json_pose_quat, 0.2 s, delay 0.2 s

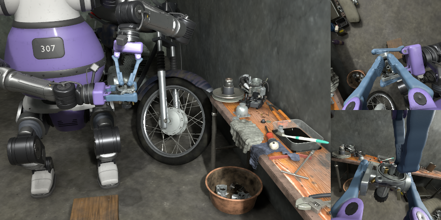R 505 283 209, 10 100 -1, 100 -10 1, 84. L 524 262 252, 34 -17 -92, -9 -99 15, 8. Camera 1535 204 615, -89 16 -42, 19 98 -3
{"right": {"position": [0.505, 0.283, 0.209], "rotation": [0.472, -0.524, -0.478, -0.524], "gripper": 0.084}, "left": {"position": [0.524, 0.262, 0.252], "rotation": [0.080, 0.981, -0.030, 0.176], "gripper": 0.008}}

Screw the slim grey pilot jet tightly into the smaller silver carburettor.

{"right": {"position": [0.506, 0.283, 0.209], "gripper": 0.074}, "left": {"position": [0.524, 0.261, 0.258], "rotation": [0.081, 0.984, 0.033, 0.154], "gripper": 0.009}}
